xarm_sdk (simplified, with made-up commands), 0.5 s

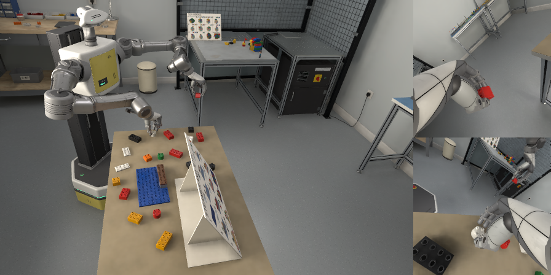R 530 -159 32, 0 -1 -100, 2 100 -1, 35, tips 14 25 134, 25 76 136, 6 77 135, -11 43 72. L 625 254 97, 0 0 -100, -92 -39 0, 25, tips 15 -29 134, 26 -70 135, 7 -70 135, -11 -47 60. Base. Camera 1192 -1178 884, -26 76 -59, 93 37 7
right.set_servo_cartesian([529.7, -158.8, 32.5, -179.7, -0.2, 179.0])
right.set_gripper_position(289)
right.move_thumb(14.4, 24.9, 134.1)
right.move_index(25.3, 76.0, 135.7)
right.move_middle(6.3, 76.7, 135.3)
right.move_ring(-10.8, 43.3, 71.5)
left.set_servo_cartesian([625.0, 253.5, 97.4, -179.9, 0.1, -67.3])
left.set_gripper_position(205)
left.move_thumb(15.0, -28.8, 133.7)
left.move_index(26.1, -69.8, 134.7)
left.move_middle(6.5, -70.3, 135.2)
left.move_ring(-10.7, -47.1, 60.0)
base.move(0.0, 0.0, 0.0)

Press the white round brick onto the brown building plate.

right.set_servo_cartesian([530.1, -158.8, 22.7, -179.7, -0.1, 179.0])
right.set_gripper_position(94)
right.move_thumb(14.8, 33.0, 133.2)
right.move_index(25.4, 65.8, 135.8)
right.move_middle(6.3, 70.0, 134.5)
right.move_ring(-10.8, 43.3, 70.5)
left.set_servo_cartesian([625.0, 253.6, 97.4, -179.8, 0.1, -67.3])
left.set_gripper_position(82)
left.move_thumb(10.1, -69.4, 115.7)
left.move_index(22.4, -47.5, 125.8)
left.move_middle(6.0, -51.3, 126.6)
left.move_ring(-10.7, -46.4, 60.3)
base.move(0.1, 0.0, 0.0)
